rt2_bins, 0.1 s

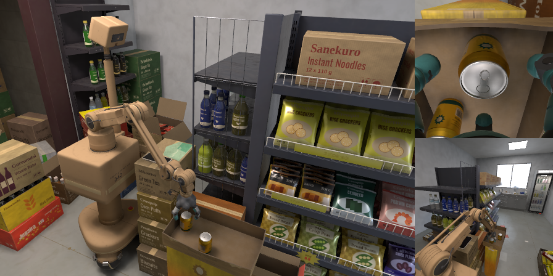R 680 -145 688, 0 0 -100, 54 84 0, 96, tips 0 -59 120, 51 29 120, -51 29 120. Camera 1176 -1101 1677, -34 82 -46, 92 40 3

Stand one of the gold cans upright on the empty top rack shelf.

0 128 128 117 128 128 128 68 128 128 128 128 128 128 128 128 128
